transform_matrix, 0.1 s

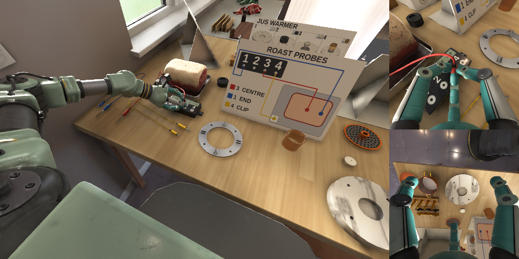R 334 -431 1123, 0 0 -100, 42 91 0, 142, tips 0 -82 147, 71 41 147, -71 41 147. L 565 314 915, 51 -65 -56, -50 -76 42, 9, tips 0 12 146, 13 -4 145, -11 -5 145. Base. Head 25 51. Camera 91 31 1417, 57 27 -78, 43 -90 0
right matrix: -0.906 0.423 0.000 0.334 0.423 0.906 0.003 -0.431 0.002 0.003 -1.000 1.123; gripper: 0.142; thumb: 0.000 -0.082 0.147; index: 0.071 0.041 0.147; middle: -0.071 0.041 0.147
left matrix: 0.698 -0.499 0.513 0.565 -0.066 -0.759 -0.648 0.314 0.713 0.419 -0.563 0.915; gripper: 0.009; thumb: 0.000 0.012 0.146; index: 0.013 -0.004 0.145; middle: -0.011 -0.005 0.145
base: 0.000 0.000 0.000
head: 0.441 0.890

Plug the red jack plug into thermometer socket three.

right matrix: -0.906 0.423 -0.001 0.334 0.423 0.906 0.002 -0.430 0.002 0.001 -1.000 1.123
left matrix: 0.714 -0.490 0.500 0.565 -0.083 -0.769 -0.634 0.313 0.695 0.411 -0.590 0.908; gripper: 0.006; thumb: 0.003 -0.011 0.131; index: -0.012 0.015 0.124; middle: -0.003 0.001 0.139
